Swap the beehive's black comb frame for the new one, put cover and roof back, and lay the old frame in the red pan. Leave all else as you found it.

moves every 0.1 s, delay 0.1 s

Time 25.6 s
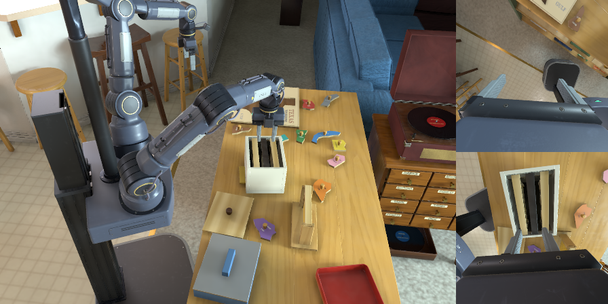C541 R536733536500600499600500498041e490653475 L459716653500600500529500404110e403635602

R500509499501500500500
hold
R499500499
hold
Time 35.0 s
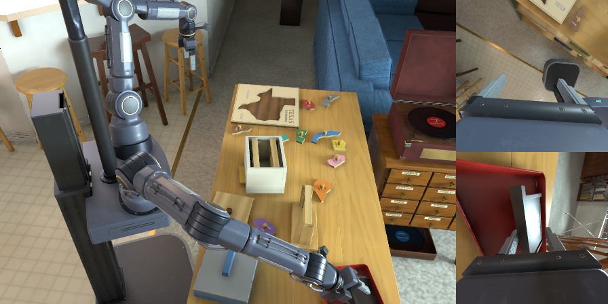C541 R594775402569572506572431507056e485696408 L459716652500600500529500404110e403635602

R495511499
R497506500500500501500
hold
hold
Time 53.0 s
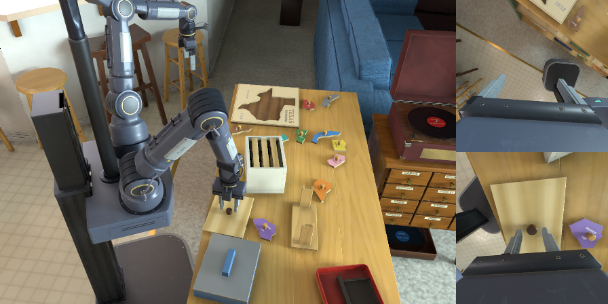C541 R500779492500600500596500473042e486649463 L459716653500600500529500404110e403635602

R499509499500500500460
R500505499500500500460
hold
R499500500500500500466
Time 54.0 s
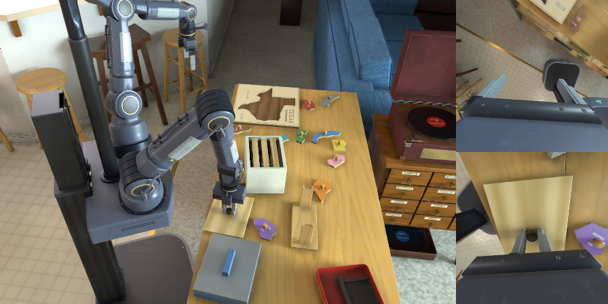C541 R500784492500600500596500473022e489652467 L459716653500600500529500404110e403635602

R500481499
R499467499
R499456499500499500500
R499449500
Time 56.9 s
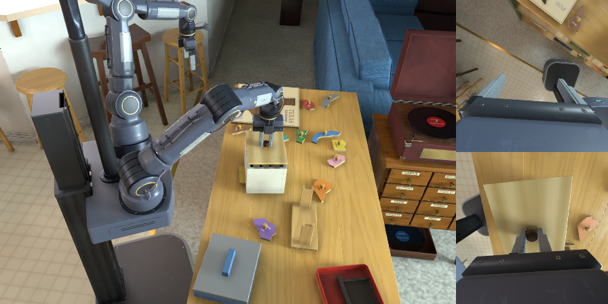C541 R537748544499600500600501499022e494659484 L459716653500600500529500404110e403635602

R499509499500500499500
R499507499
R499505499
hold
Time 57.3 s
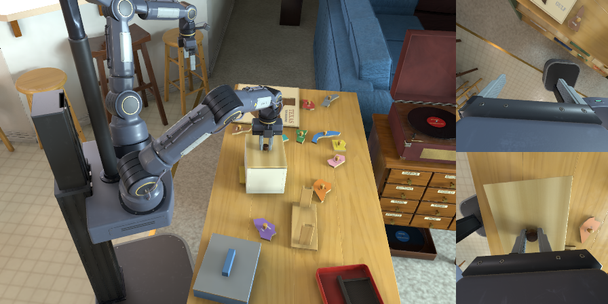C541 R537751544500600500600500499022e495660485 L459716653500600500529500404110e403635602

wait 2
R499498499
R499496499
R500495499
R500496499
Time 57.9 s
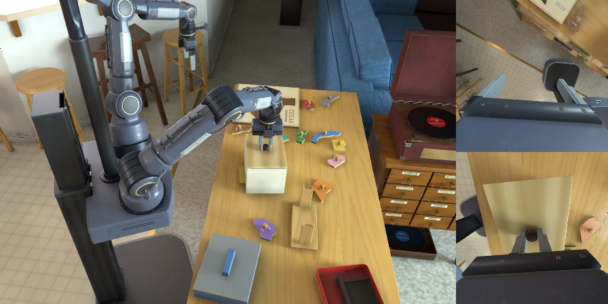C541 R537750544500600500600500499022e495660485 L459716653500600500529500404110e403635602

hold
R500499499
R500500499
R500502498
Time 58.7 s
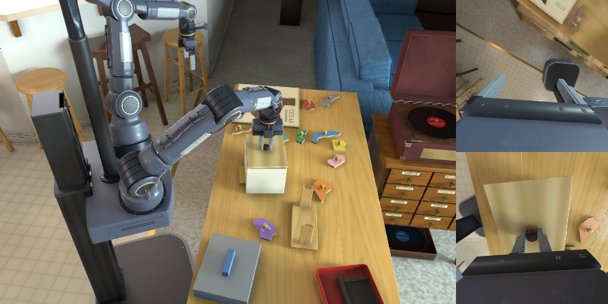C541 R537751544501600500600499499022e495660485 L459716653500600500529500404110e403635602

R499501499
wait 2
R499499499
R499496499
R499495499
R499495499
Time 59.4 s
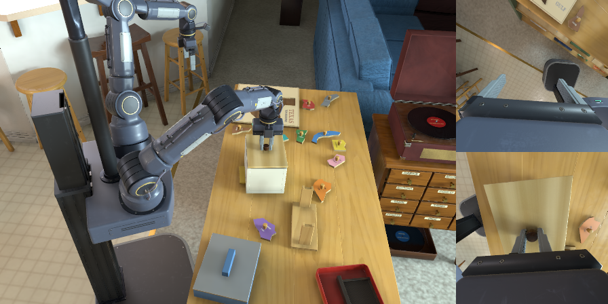C541 R537750544500600500600500499022e495660485 L459716653500600500529500404110e403635602

hold
R499499499
R499501499
R499503499
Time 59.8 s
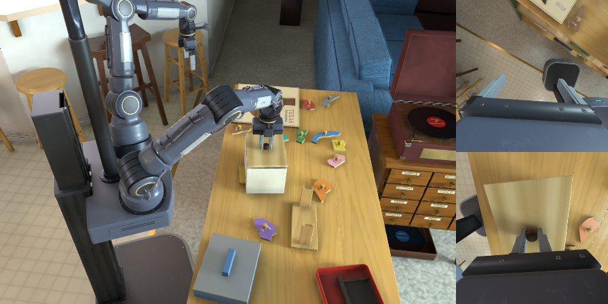C541 R537750544500600500600500499022e495660485 L459716653500600500529500404110e403635602

R499503498
R499502498
hold
hold
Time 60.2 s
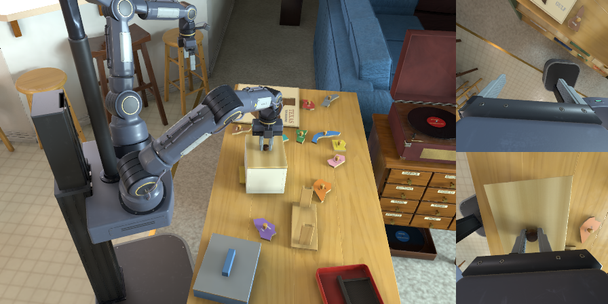C541 R537751544500600500600500499022e495660485 L459716653500600500529500404110e403635602

hold
R500498499
R500496499
R499495499
R499496499
R499498498
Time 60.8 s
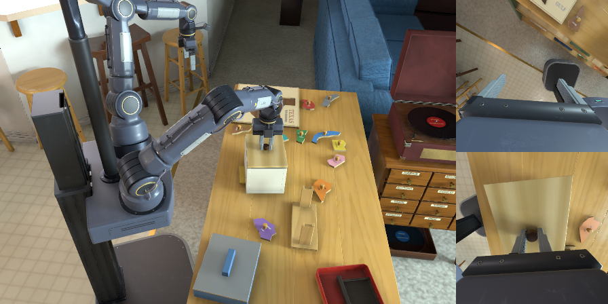C541 R537750544500600500600500499022e495660485 L459716653500600500529500404110e403635602

hold
R499501498
R499502499
R499502499
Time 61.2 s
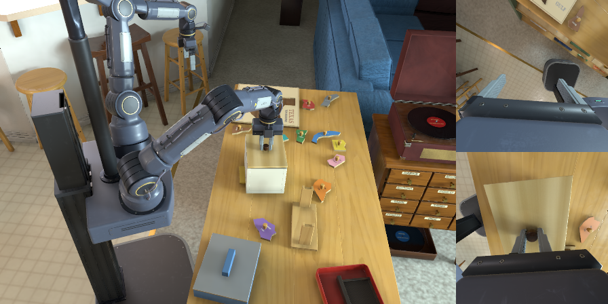C541 R537751543500600500600500499022e495660485 L459716653500600500529500404110e403635602

R500502499
hold
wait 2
R500499499
R500496499
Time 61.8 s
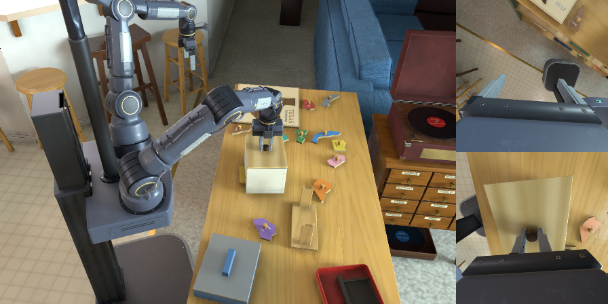C541 R537751543500600500600500499022e495660485 L459716653500600500529500404110e403635602

R500495498
hold
R498498498
hold
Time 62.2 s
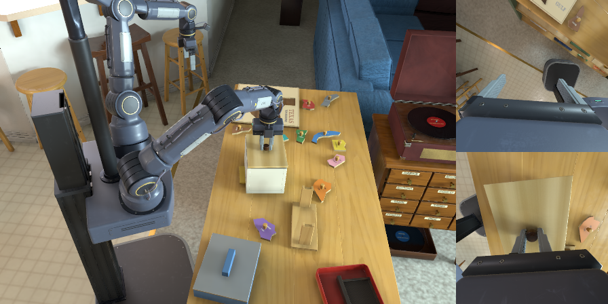C541 R537750543500600500600500499022e495659485 L459716653500600500529500404110e403635602

R499500499
R500502499
R500503499
R500502498
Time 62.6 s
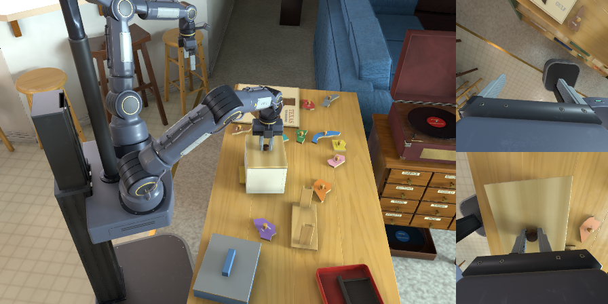C541 R537751543500600500600500499022e495660485 L459716653500600500529500404110e403635602

R499502498
hold
hold
R500499498
R500497498
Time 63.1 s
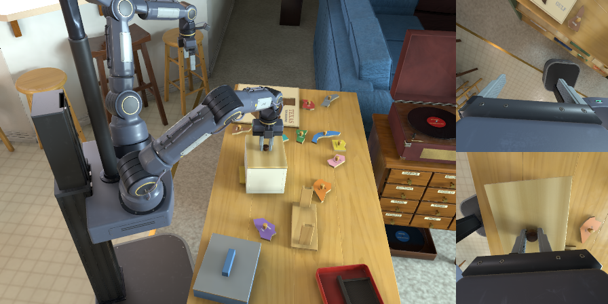C541 R537751543500600500600500499022e495660485 L459716653500600500529500404110e403635602

R500495498
R500495499
hold
R499500500
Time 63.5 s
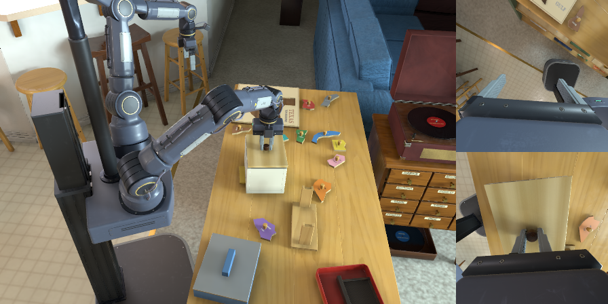C541 R537750543500600500600500499022e495659484 L459716653500600500529500404110e403635602

R499501500
R499502499
R500502499
R500503498
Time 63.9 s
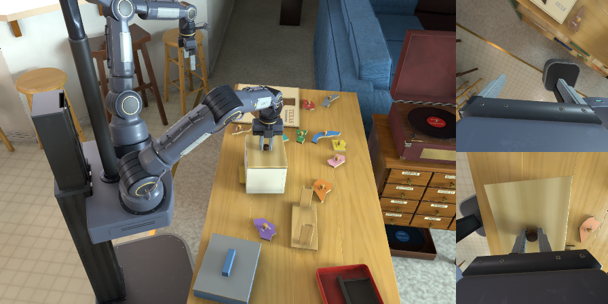C541 R537751543500600500600500499022e495660485 L459716653500600500529500404110e403635602

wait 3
R500500498
R499497499
R499496499
R498496500500500501500
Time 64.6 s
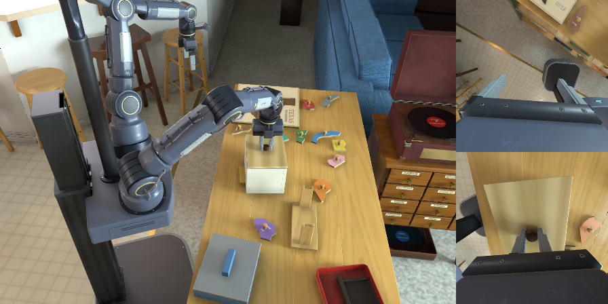C541 R537750543500600500600500499022e495660485 L459716653500600500529500404110e403635602

hold
R498500500
R498501500
R499502499
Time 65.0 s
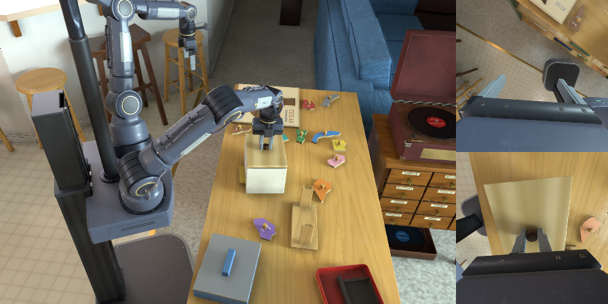C541 R537750544499600500600501499022e495660485 L459716653500600500529500404110e403635602

R499502499
R499502499
R499501499
hold
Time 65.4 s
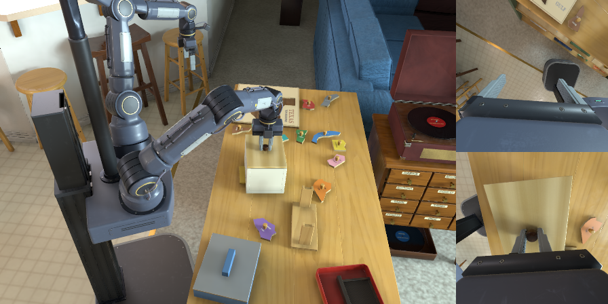C541 R536751544499600500600501499022e495660485 L459716653500600500529500404110e403635602

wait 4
R500500499500500500519
hold
hold
hold
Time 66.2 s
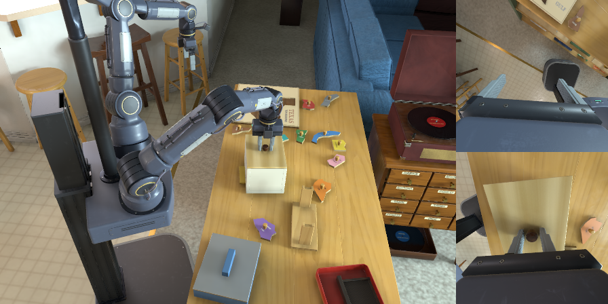C541 R536751544499600500600501499039e495660485 L459716653500600500529500404110e403635602

hold
hold
R499491498
R499481498
R498468497
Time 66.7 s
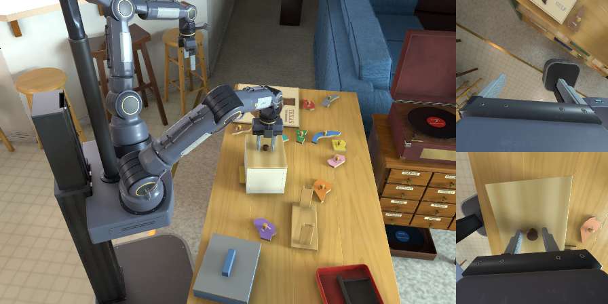C541 R536749543499600500600501499041e495660485 L459716653500600500529500404110e403635602

R497463493e492488488
R493471480500501500500
R489486466500502500500
R485497455500503500500
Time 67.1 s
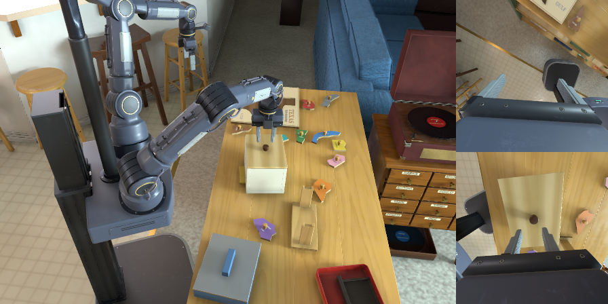C541 R535737538500600500600500498041e491654480 L459716653500600500529500404110e403635602

R483502449500503500500
R481504446500503500500
R481504446500504500500
R482504445500504501500
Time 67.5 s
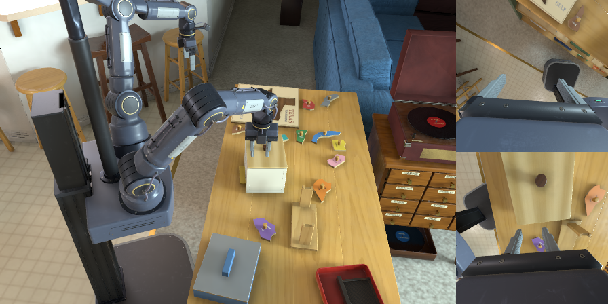C541 R527738517500600500600500493041e483646465 L459716653500600500529500404110e403635602

R482504444500503501500
R481505445500503500500
R481505447500503500500
R482504447500503500500
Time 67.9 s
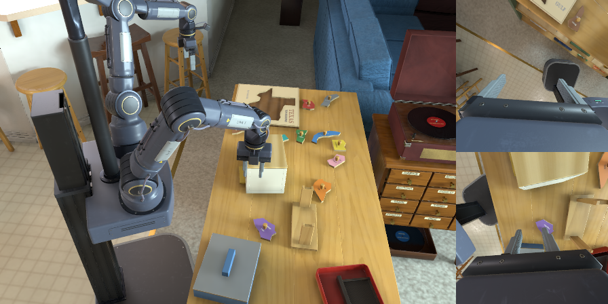C541 R520740493500600501599500488041e470640451 L459716653500600500529500404110e403635603

R482504445499504500500
R481504445499504500500
R481505446500503500500
R481505446500503500500
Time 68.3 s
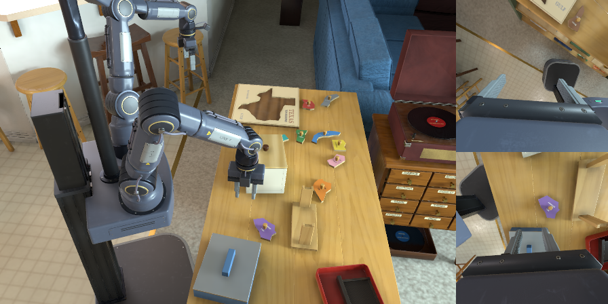C541 R512742470500600500599500483041e457637444 L459716653500600500529500404110e403635603

R482504446500503500500
R482504446499503500500
R481505445499504500500
R481505446500504500500
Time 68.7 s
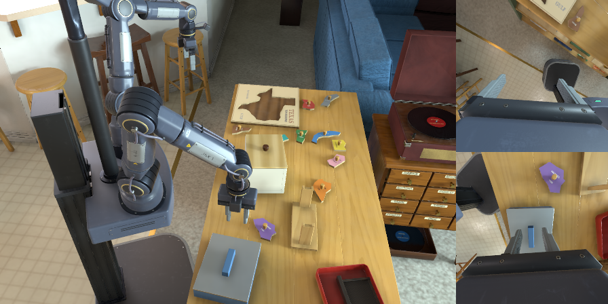C541 R505744447500600500598500478041e446634442 L459716653500600500529500404110e403635603

R482506448500503500500
R486513457499502500500
R489521468499502500500
R494522483
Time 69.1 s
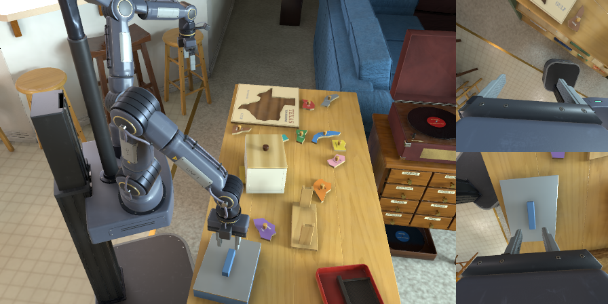C541 R498749427500600500597500474041e444634441 L459716652500600500529500404110e403635603

R497519494
R499511499
hold
hold
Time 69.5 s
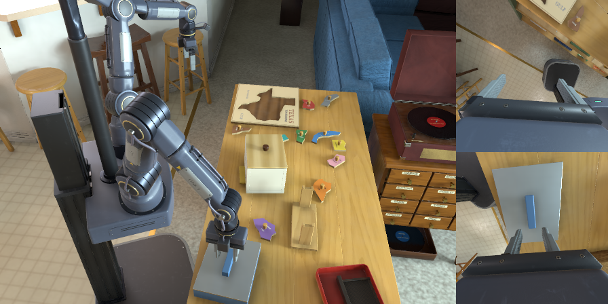C541 R497756424500600500596500473041e450637439 L459716652500600500529500404110e403635603

hold
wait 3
R500505504
R501512509
R503520513
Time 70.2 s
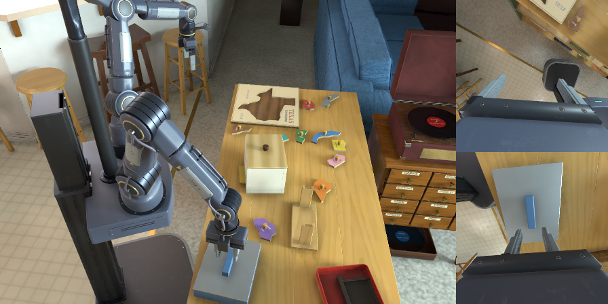C541 R497757425500600500596500473041e450637438 L459716652500600500529500404110e403635603

R503525514
R502527512
R501525507
R500521502
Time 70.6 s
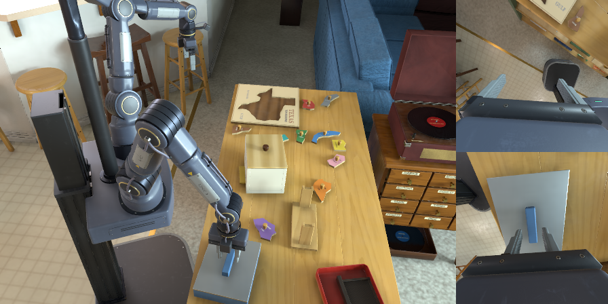C541 R499768431500600500596500474041e462642436 L459716652500600500529500404110e403635603

R499516500500500500460
R498510499500500500460
R499505499500500500460
hold
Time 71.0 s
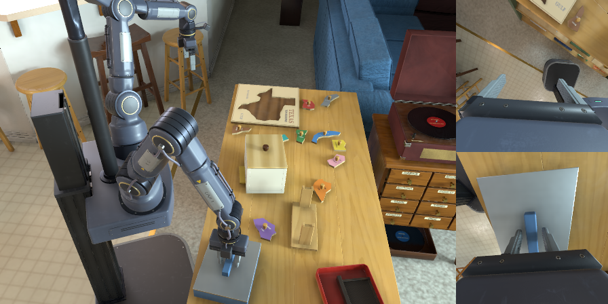C541 R499774431500600500596500473041e466645435 L459716652500600500529500404110e403635603

R500499500500500500471
hold
R499499500
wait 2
R500490500
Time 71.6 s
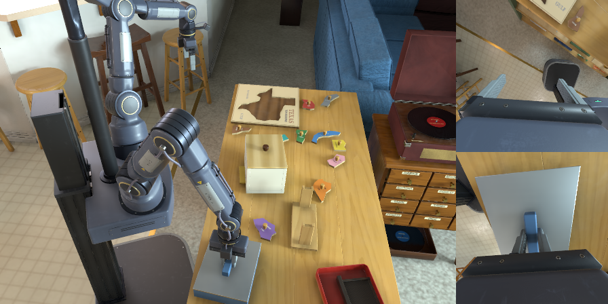C541 R499775431500600500596500473021e467645435 L459716652500600500529500404110e403635603

R500480502
R501467506
R503456512500499500500
R506452521500498500500
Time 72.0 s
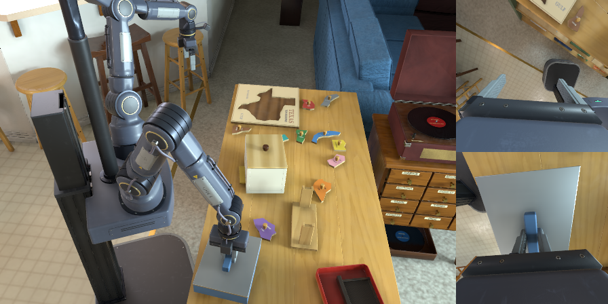C541 R499767432500600500596500473021e460641437 L459716652500600500529500404110e403635603

R510452529500498499500
R512458536500497500500
R513463541501497500500
R514470545501497500500
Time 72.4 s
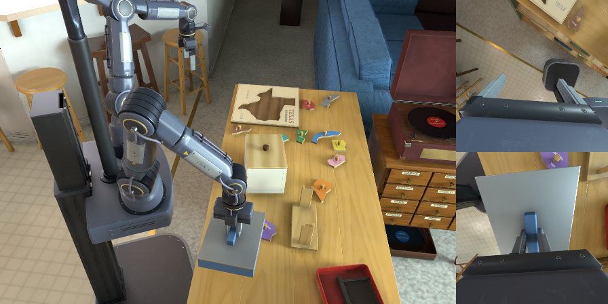C541 R503748444500600499597500477021e447635442 L459716653500600500529500404110e403635603

R515474546500497500500
R516476548500497500500
R516476548501497500500
R515477549501496499500
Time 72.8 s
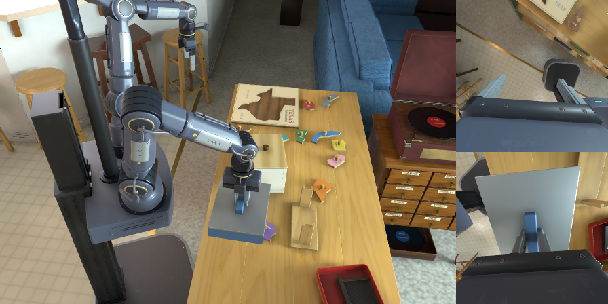C541 R510736464500600499598500481021e448634443 L459716653500600500529500404110e403635603

R516478550501496499500
R516479550500496500500
R516480551500497500500
R516483551500497500500
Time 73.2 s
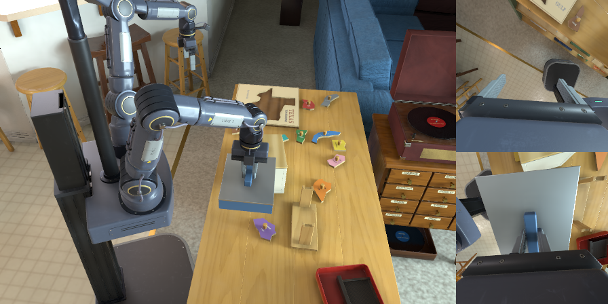C541 R518726488500600500599500487021e460636449 L459716653500600500529500404110e403635603

R517485552501496500500
R517490551501496499500
R517493551501497499500
R517495552500497500500e533516530
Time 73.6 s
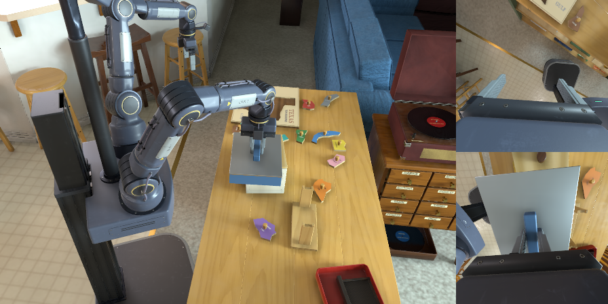C541 R525721508500600500600500491021e470639456 L459716653500600500529500404110e403635602

R517497553500497500500
R516503551501497499500
R515508547501497499500
R512516537500497500500
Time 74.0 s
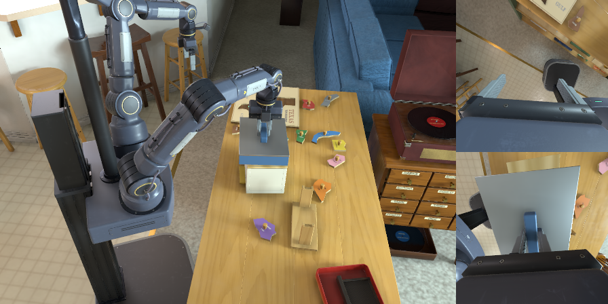C541 R532721530500600500600500495021e483646471 L459716653500600500529500404110e403635602

R508522526500498500500
R505523513501499499500
R502518505
R500510500
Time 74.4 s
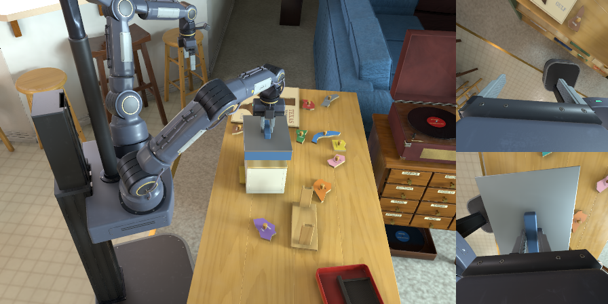C541 R536730543500600500600500498021e490653482 L459716653500600500529500404110e403635602

hold
hold
hold
hold
R499505498
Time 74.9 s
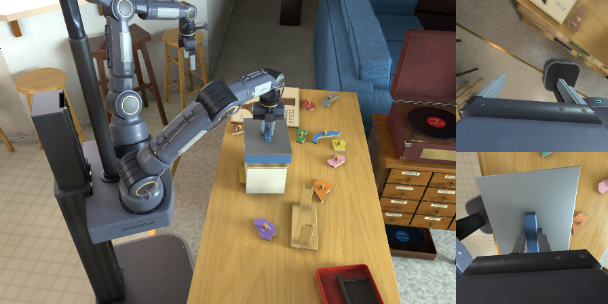C541 R536732543500600500600500499021e491654482 L459716653500600500529500404110e403635602

R499511498
R499514498
R499513499
R499511499
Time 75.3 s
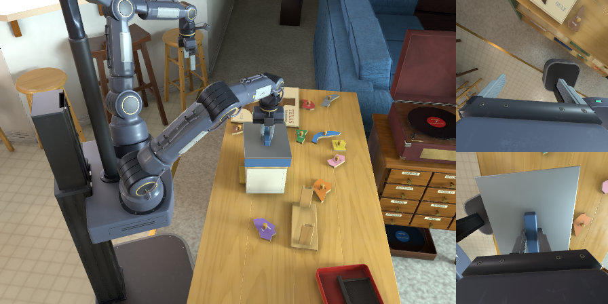C541 R536738543500600500600500499021e492655482 L459716653500600500529500404110e403635602

R499508499
R499504499
hold
hold
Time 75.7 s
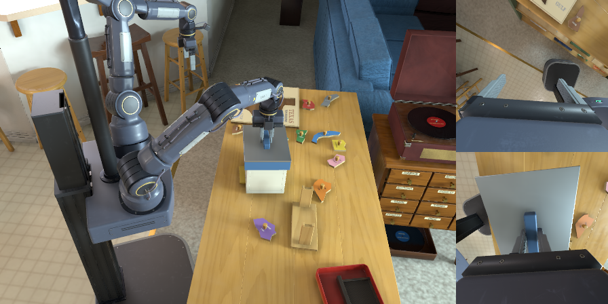C541 R536741543500600500600500499021e493657483 L459716653500600500529500404110e403635602

hold
R500503499
R500508498500500500521
R499508498
R499503499
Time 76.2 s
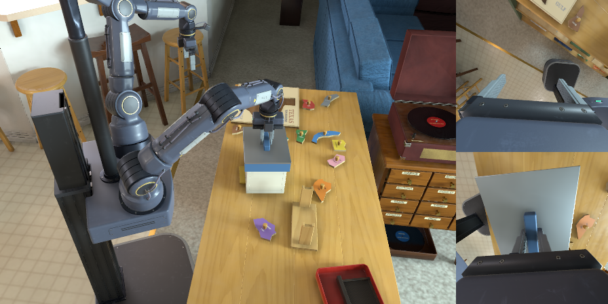C541 R536744543500600500600500499021e493657483 L459716653500600500529500404110e403635602

hold
hold
hold
hold
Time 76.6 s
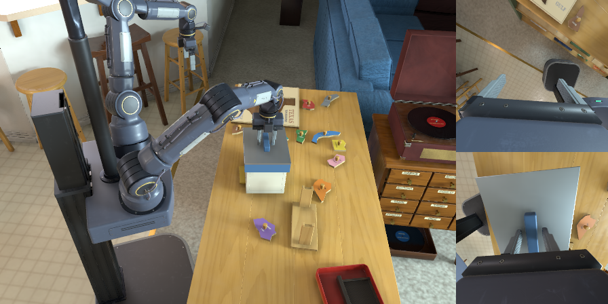C541 R536744543500600500600500499042e494658483 L459716653500600500529500404110e403635602

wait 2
R499493498
R499485498
R498473498
R496465497500500500540
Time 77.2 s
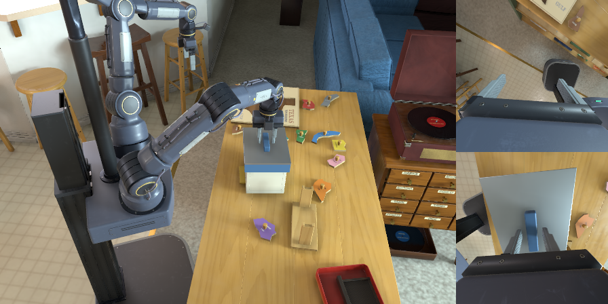C541 R536740543500600500600500498042e493657483 L459716653500600500529500404110e403635602

R488460492500500500540
R481461487500500500540
R477466484500500500540
R477473484500500501540
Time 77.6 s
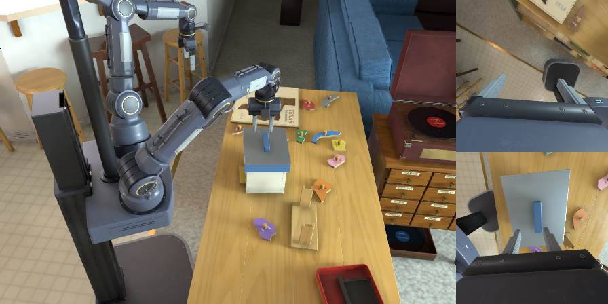C541 R531724539500600500600500498054e486649478 L459716653500600500529500404110e403635602

R482481487500500501540
R488488491500500500535
R493495495
hold
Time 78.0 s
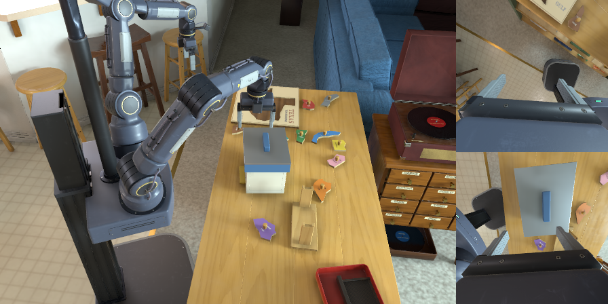C541 R524716535500600500600500498110e479643472 L459716653500600500529500404110e403635603

hold
hold
hold
hold
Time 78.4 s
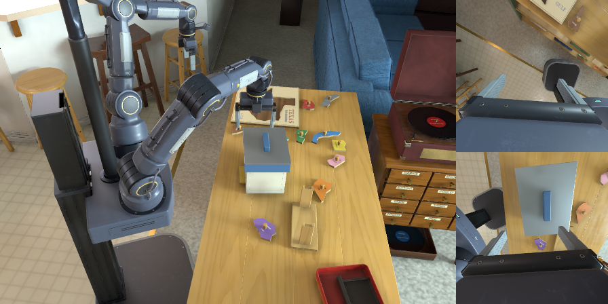C541 R524717535500600500600500498110e479643472 L459716653500600500529500404110e403635602

hold
hold
hold
hold
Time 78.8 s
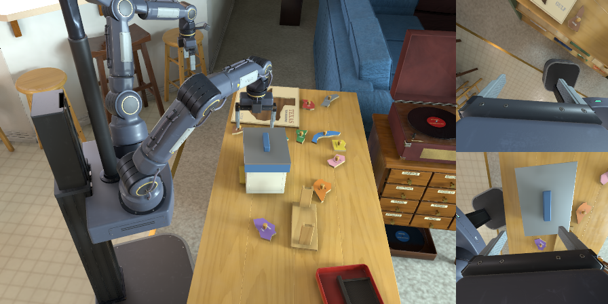C541 R524717535500600500600500499110e479643472 L459716653500600500529500404110e403635602

done
